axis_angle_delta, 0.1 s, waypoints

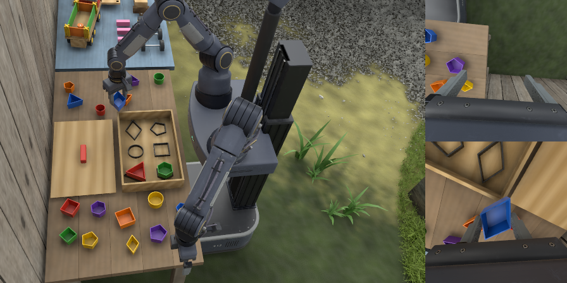R 459 -180 118, 0 0 -100, 86 52 0, 53. L 300 560 202, 0 0 -100, 0 100 0, 110. Base. Camera 482 1043 1439, -23 -58 -79, -97 19 14

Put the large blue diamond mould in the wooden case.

right position: -4.4 6.3 -1.2; rotation: 0.10 0.11 -0.99 2.2; gripper: 5.0
left position: 0.0 -0.1 0.0; rotation: 0.42 -0.91 -0.08 0.1
base: 0.0 0.0 0.0
